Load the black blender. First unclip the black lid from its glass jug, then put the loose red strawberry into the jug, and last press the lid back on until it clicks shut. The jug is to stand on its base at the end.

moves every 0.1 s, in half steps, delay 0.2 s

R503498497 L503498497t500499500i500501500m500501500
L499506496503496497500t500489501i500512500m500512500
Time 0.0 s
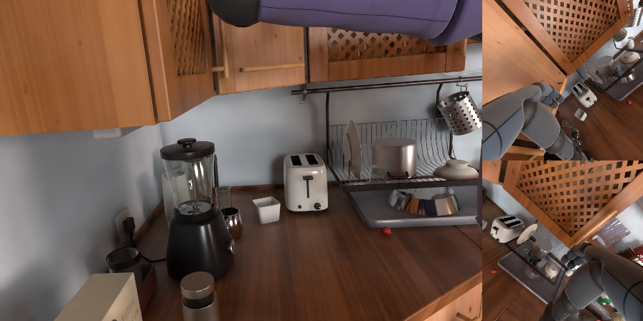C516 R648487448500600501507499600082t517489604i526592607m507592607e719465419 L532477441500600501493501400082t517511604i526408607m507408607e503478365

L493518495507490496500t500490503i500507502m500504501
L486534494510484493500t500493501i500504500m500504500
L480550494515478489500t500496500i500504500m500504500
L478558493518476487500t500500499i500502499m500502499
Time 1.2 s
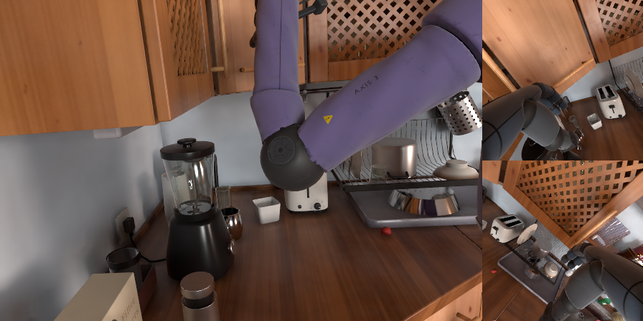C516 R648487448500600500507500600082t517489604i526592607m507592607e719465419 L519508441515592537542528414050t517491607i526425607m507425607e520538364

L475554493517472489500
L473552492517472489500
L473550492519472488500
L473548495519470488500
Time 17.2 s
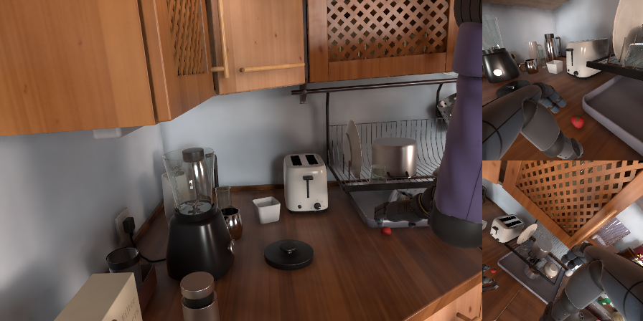C516 R648487448500600500507500600082t517489604i526592607m507592607e719465419 L601611474518580557593505464062t517499606i526421607m507421607e581565373

L490514531e488486546
L486522543t500495500i500505500m500505500e498482557
L487526545t500495500i500505500m500505500
L490530534i500503500m500501500
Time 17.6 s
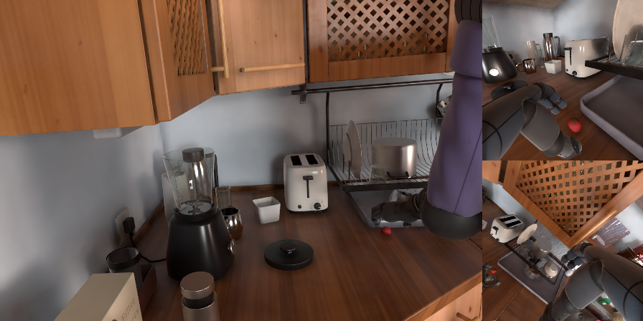C516 R648487448500600500507500600082t517489604i526592607m507592607e719465419 L600614480518580558593505464053t517495606i526425607m507425607e580563380

L495532518t500484499i500511498m500506499
L497528506t500494500i500505500m500503500
L499520499t501483498i500513498m500507499
L500510497t500506500i500497500m500497500
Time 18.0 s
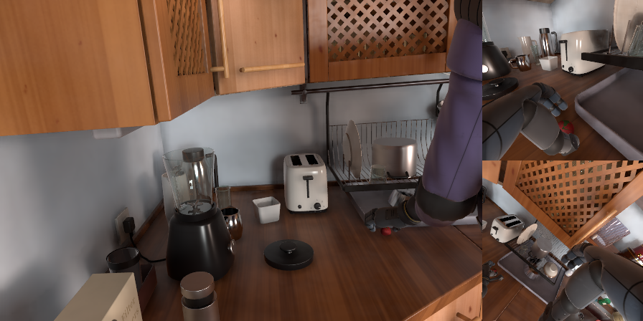C516 R648487448500600500507500600082t517489604i526592607m507592607e719465419 L598621486518580558593505464036t517484605i526432606m507432606e583560388

hold
Lm500493501
Lm500495501
Lt500493500i500506501m500504501
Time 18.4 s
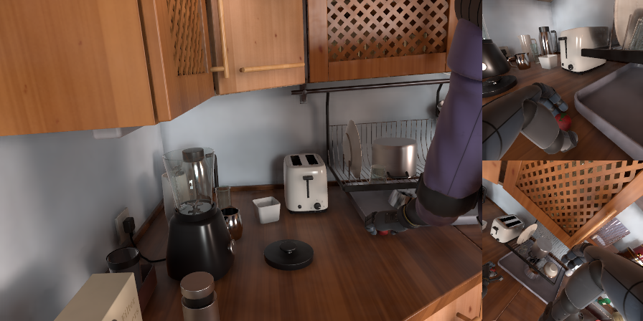C516 R648487448500600500507500600082t517489604i526592607m507592607e719465419 L598622486518580558593505464041t517488605i526431606m507431606e584559388

Lt500487500i500512500m500511500
Lt500487500i500512500m500512500
Lt500490500i500512500m500512500
Lt500499500i500502500m500501500
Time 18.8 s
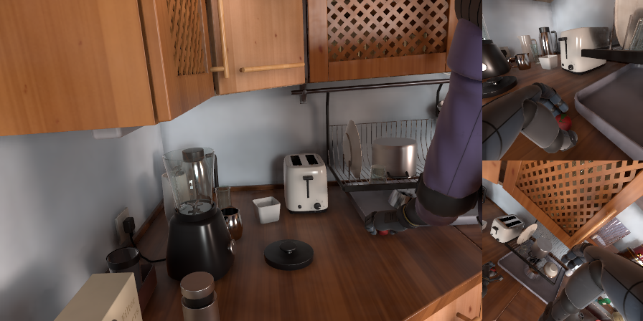C516 R648487448500600500507500600082t517489604i526592607m507592607e719465419 L598622486518580558593505464026t517479606i526438607m507438607e584559389

Lt500496498i500503498m500501499
Lt500495498i500503498
Lt500493498i500506498m500503499
hold
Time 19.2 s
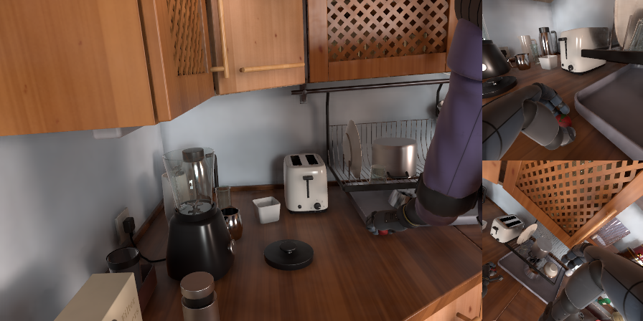C516 R648487448500600500507500600082t517489604i526592607m507592607e719465419 L598622486518580558593505464022t517477605i526439606m507439606e584559389

hold
L502482496
L499460496
L489436494499498501500t500496500i500504499
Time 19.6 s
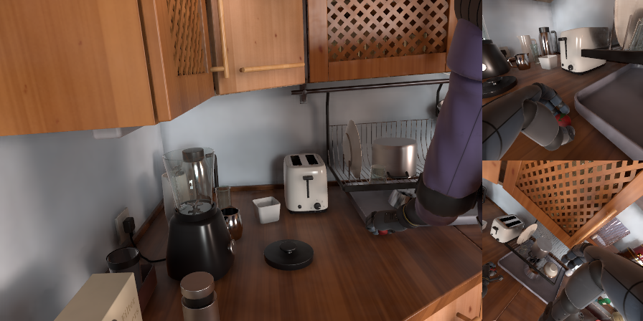C516 R648487448500600500507500600082t517489604i526592607m507592607e719465419 L598621486518580557593505464020t517477605i526440606m507440606e583560388

L475426490498498507500t499498500i500503500m500501500e463510477
L457422486500500511500t499498500i500502500e446506479
L440428479497500514500e439504478
L426436473496500517500t500496499i500503499
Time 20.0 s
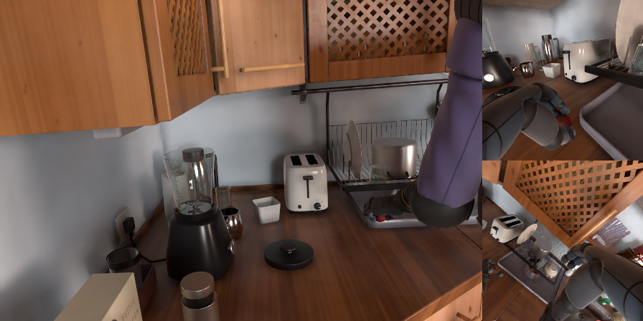C516 R648487448500600500507500600082t517489604i526592607m507592607e719465419 L593607484514581557593509465022t517478605i526440606m507440606e575562382

L422440471496500520500t500495499i500504499
L419442471496500520500t500494499m500502500
L419442471496500520500i500505499
L419442471496498520500t500495499i500504499m500502499e439486481
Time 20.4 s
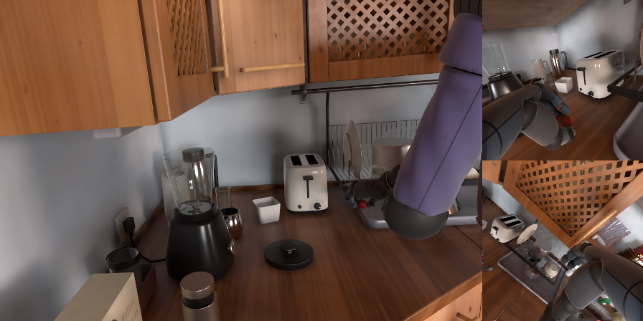C516 R648487448500600500507500600082t517489604i526592607m507592607e719465419 L573593477501584554591521464021t517477605i526440607m507440607e562562376

L421442470495498521500t500498499i500503499e437480482
L421442470495500521500i500502499m500501499e437478482
L421442470496500520500e439476478
L418440470496498520500e440474479
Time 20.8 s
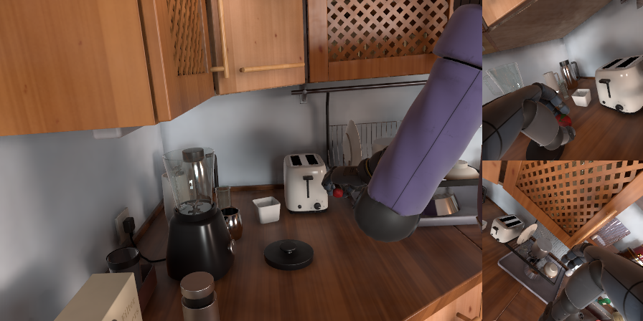C516 R648487448500600500507500600082t517489604i526592607m507592607e719465419 L555581471488585551587534464021t517478605i526441606m507441606e548558371

L421442470496498520500e440470479
L421442470496500520500e439464478
L421442470496500520500e440458476
L419442468496498520500e442454475
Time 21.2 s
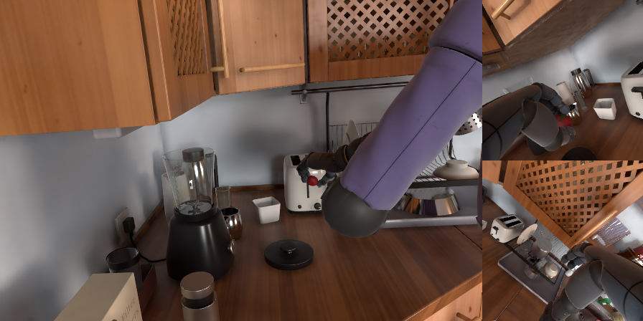C516 R648487448500600500507500600082t517489604i526592607m507592607e719465419 L540571465477584549582544463022t517478605i526440606m507440606e534552366

L421442470496498520500
L421442470495500521500
L421442470495500521500
L421442467496498520500e449436471
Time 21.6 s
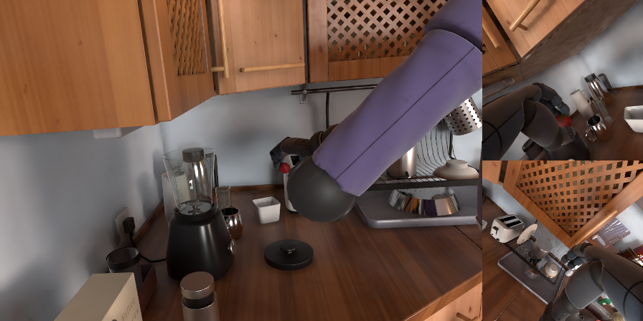C516 R648487448500600500507500600082t517489604i526592607m507592607e719465419 L521559459464581546575554462022t517478605i526440606m507440606e521541359

L421440467496498520500e450430470
L421440470496500520500
L423442470496500520500
L429446470496498520500
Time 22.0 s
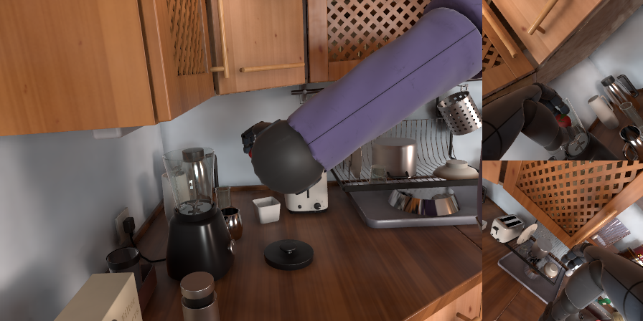C516 R647487448500600500507500600082t517489604i526592607m507592607e719465419 L503547452453577543566564461022t517478605i526440606m507440606e511526352

L437452473496498517500
L451462480498500513500t499496500i500503500e495482477
L469474485500500508500e496488484
L486486491t499497500i500502500m500501500
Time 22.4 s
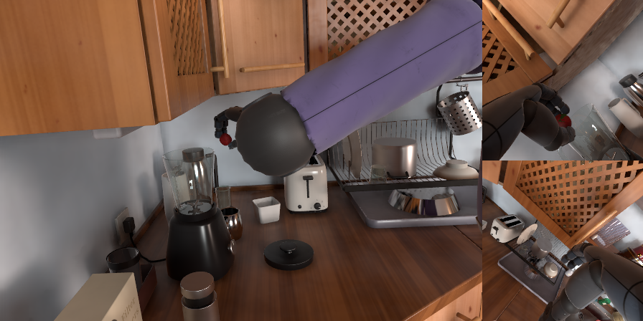C516 R648487448500600500507500600082t517489604i526592607m507592607e719465419 L489538447444571542559570459021t517478605i526440606m507440606e509520345

hold
hold
hold
hold
hold
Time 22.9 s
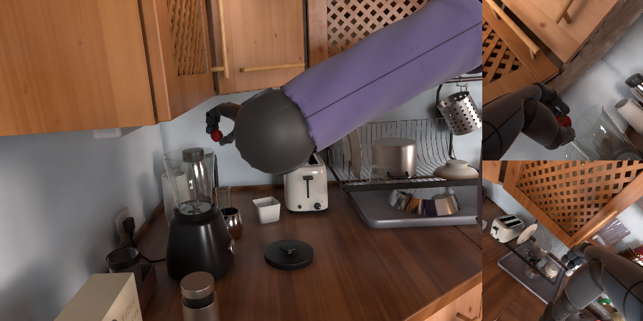C516 R648487448500600500507500600082t517489604i526592607m507592607e719465419 L487536447442570541557571460022t517478606i526440607m507440607e509520343

L504496496
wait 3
L488496508499498499500
L469498520497494494500
L455498531496492493500
